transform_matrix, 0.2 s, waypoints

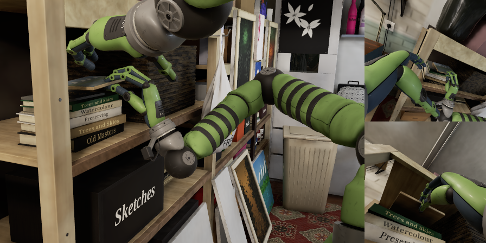R 665 -189 452, 95 0 32, -32 0 95, 5, tips 15 29 147, 24 49 144, 6 50 144. L 482 23 509, 30 -81 -51, -95 -25 -17, 118, tips 15 27 141, 23 -110 144, 6 -110 144. Camera 175 538 550, 38 -90 -21, -92 -39 2
right matrix: 0.001 -0.322 0.947 0.665 1.000 -0.002 -0.002 -0.189 0.003 0.947 0.322 0.452; gripper: 0.005; thumb: 0.015 0.029 0.147; index: 0.024 0.049 0.144; middle: 0.006 0.050 0.144
left matrix: -0.008 -0.954 0.298 0.482 -0.533 -0.248 -0.809 0.023 0.846 -0.166 -0.507 0.509; gripper: 0.118; thumb: 0.015 0.027 0.141; index: 0.023 -0.110 0.144; middle: 0.006 -0.110 0.144

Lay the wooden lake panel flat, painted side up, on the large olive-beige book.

right matrix: 0.001 -0.326 0.946 0.648 1.000 0.000 -0.001 -0.191 0.000 0.946 0.326 0.453; gripper: 0.000; thumb: 0.017 0.046 0.146; index: 0.021 0.038 0.139; middle: 0.006 0.043 0.141
left matrix: -0.009 -0.954 0.299 0.482 -0.533 -0.248 -0.809 0.023 0.846 -0.167 -0.506 0.508
